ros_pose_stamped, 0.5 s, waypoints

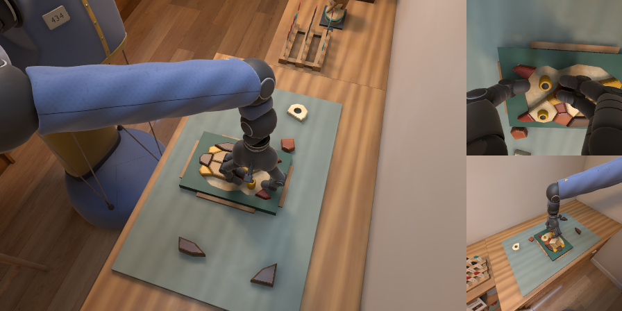R 799 -128 47, -1 0 -100, -99 -17 1, 47, tips 0 -35 161, 15 34 160, -15 33 160. Base. Camera 980 -578 893, -26 49 -83, 88 47 0
pose: {position: {x: 0.7992, y: -0.1275, z: 0.0467}, orientation: {x: 0.765, y: -0.643, z: -0.001, w: 0.003}}
gripper: {position: 0.0466}
thumb: {thumb_x: 0.0000, thumb_y: -0.0355, thumb_z: 0.1606}
index: {index_x: 0.0152, index_y: 0.0339, index_z: 0.1604}
middle: {middle_x: -0.0152, middle_y: 0.0334, middle_z: 0.1602}
base: {forward: 0.0000, left: 0.0000, turn_left: 0.000}

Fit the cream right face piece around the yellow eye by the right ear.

pose: {position: {x: 0.7989, y: -0.1186, z: 0.0567}, orientation: {x: 0.749, y: -0.662, z: -0.001, w: -0.001}}
gripper: {position: 0.0478}
thumb: {thumb_x: 0.0000, thumb_y: -0.0358, thumb_z: 0.1586}
index: {index_x: 0.0152, index_y: 0.0346, index_z: 0.1603}
middle: {middle_x: -0.0152, middle_y: 0.0341, middle_z: 0.1601}
base: {forward: 0.0000, left: -0.0001, turn_left: -0.001}
